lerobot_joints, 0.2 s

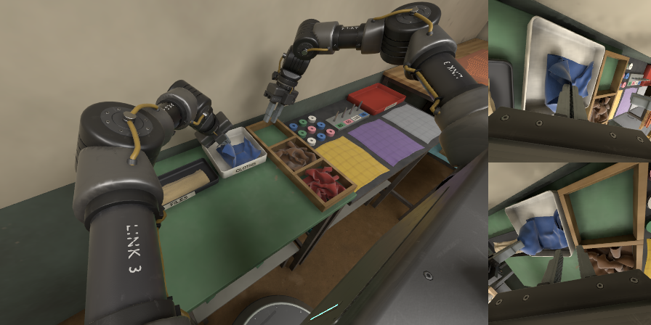R joints 107 38 -124 74 -56 36 -39, 617 -318 134, 0 37 -93, -14 -92 -37, 26. L joints 94 -9 -118 52 -35 25 -17, 645 -141 92, 10 -53 -84, -12 -85 52, 3. Torso joints 754. Base. Camera 161 175 615, 52 -43 -74, -60 -80 5
{"right_j1.pos": 107.4, "right_j2.pos": 37.7, "right_j3.pos": -123.6, "right_j4.pos": 74.1, "right_j5.pos": -56.2, "right_j6.pos": 36.4, "right_j7.pos": -39.3, "right_grip.pos": 24, "left_j1.pos": 94.3, "left_j2.pos": -9.5, "left_j3.pos": -117.5, "left_j4.pos": 52.1, "left_j5.pos": -34.6, "left_j6.pos": 25.3, "left_j7.pos": -17.1, "left_grip.pos": 2, "t1.pos": 754.0, "forward.pos": 0.0, "left.pos": 0.0, "turn_left.pos": 0.0}

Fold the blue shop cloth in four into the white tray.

{"right_j1.pos": 107.3, "right_j2.pos": 37.7, "right_j3.pos": -123.6, "right_j4.pos": 74.1, "right_j5.pos": -56.2, "right_j6.pos": 36.4, "right_j7.pos": -39.3, "right_grip.pos": 24, "left_j1.pos": 96.0, "left_j2.pos": -7.7, "left_j3.pos": -118.8, "left_j4.pos": 53.8, "left_j5.pos": -34.6, "left_j6.pos": 27.1, "left_j7.pos": -17.1, "left_grip.pos": 5, "t1.pos": 754.5, "forward.pos": 0.0, "left.pos": 0.0, "turn_left.pos": 0.0}
